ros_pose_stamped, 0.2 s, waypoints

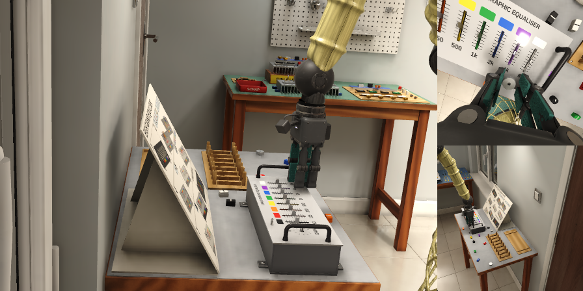R 520 -438 81, 0 0 -100, -71 -71 0, 31. Camera 1751 52 517, -83 -48 -28, -52 85 7
pose: {position: {x: 0.5199, y: -0.4378, z: 0.0812}, orientation: {x: 0.924, y: -0.381, z: 0.002, w: 0.001}}
gripper: {position: 0.0308}

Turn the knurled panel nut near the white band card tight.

pose: {position: {x: 0.5196, y: -0.4375, z: 0.0816}, orientation: {x: 0.987, y: -0.162, z: 0.002, w: 0.000}}
